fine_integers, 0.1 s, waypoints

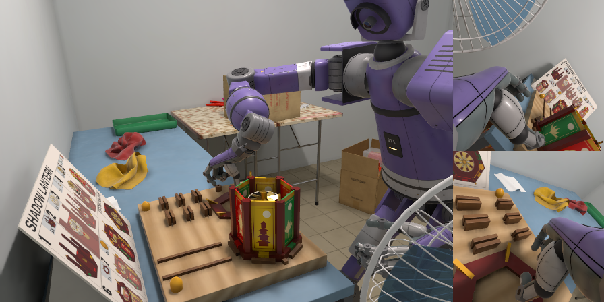R 483 -182 71, 1 -4 -100, 58 -81 4, 27, tips 16 18 107, 16 76 107, 6 44 74, -10 40 67. L 340 229 113, 56 -82 -7, -81 -57 11, 70, tips 15 -4 124, 21 -89 126, 4 -89 125, -12 -90 122. Base. Camera 776 644 486, -33 -89 -32, -93 37 -5
48318,-18240,7085,29530,9482,-38,2679,1595,1815,10664,1612,7628,10738,608,4359,7412,-1010,4019,6657,34011,22943,11325,17262,-7917,15139,6984,1494,-445,12428,2103,-8943,12562,407,-8916,12542,-1244,-9034,12157,0,0,0

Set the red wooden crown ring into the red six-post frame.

48425,-18860,6318,30076,8369,51,2669,1575,1824,10620,1626,7659,10779,609,4361,7423,-984,4029,6595,34015,22943,11320,17162,-8006,15154,6974,1515,-470,12395,2099,-8878,12561,403,-8885,12520,-1247,-9016,12158,45,-9,0
